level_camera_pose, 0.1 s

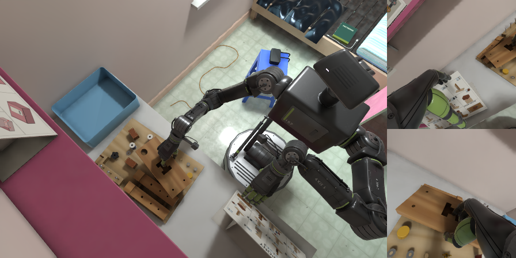R -103 1133 274, 2 98 -18, -76 -10 -64, 24, tips 14 23 124, 14 78 125, 6 45 63, -10 43 56, -22 42 51. L 234 909 132, 0 100 0, 67 0 74, 96, tips 15 12 123, 21 -106 124, 4 -106 125, -13 -107 122, -28 -104 102. Base. Camera 1261, 1 93 36, 100 -1 0
R474783319502598482424490436024t500500500i500500500m500500500r500500500l500500500 L558727283500600500567500574096t500500500i500500500m500500500r500500500l500500500 B500500500

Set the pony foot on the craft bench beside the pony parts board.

R476783331502598483426490433008t504537486i506460486l501500500 L559727283
